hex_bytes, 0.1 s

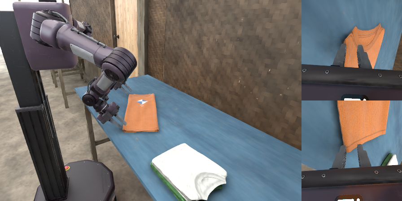R -142 531 817, 67 74 2, 74 -67 3, 24. L -154 531 1258, 67 75 2, 75 -67 3, 24. Base. Camera 568, 0 43 90, 100 -1 0

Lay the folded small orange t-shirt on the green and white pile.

8017F97B2800800800C858007F27B2800800800C93800800800
